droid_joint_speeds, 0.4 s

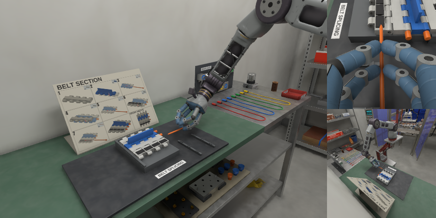R joints 86 66 81 -116 -65 128, 409 -605 88, 80 15 -58, 18 -98 0, 0, tips 18 -6 146, 18 7 146, -18 9 147, -18 -9 147. Torso joints 584. Base. Camera 841 39 490, -44 -81 -39, -87 49 -3

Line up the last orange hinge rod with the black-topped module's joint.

[-0.01, 0.05, -0.11, -0.02, -0.02, 0.06, 1.00, 0.000, 0.000, 0.000, 0.000, 0.000, 0.000, 0.000, 0.000, 0.000, 0.000, 0.000, 0.000, 0.000, 0.000, 0.000, 0.000]
